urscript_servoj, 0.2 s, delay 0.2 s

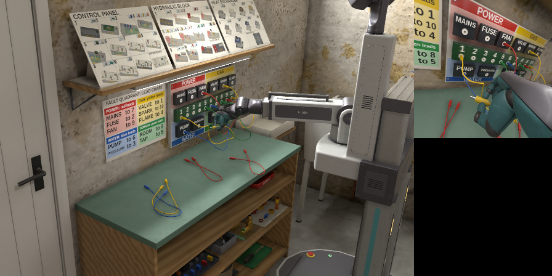R joints -17 88 12 -36 -50 79, 681 118 208, 35 19 -92, 73 -67 15, 0, tips 18 36 104, 19 58 104, 7 32 70, -8 29 65, -17 31 57. Torso joints 688. Base. Camera -425 2015 1027, 48 -79 -37, -85 -53 2
servoj([-0.2934, 1.5336, 0.012, -0.6249, -0.8723, 1.3801])
rq_move(255)
set_thumb([0.018, 0.036, 0.104])
set_index([0.019, 0.058, 0.104])
set_middle([0.007, 0.032, 0.070])
set_ring([-0.008, 0.029, 0.065])
set_little([-0.017, 0.031, 0.057])
set_torso([0.688])
set_base([0.000, 0.000, 0.0000])

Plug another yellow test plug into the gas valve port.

servoj([-0.1995, 1.5906, 0.025, -0.7869, -1.0138, 1.5392])
set_thumb([0.018, 0.041, 0.101])
set_index([0.020, 0.052, 0.101])
set_ring([-0.008, 0.029, 0.063])
set_little([-0.016, 0.031, 0.058])
set_base([0.000, 0.000, 0.0001])
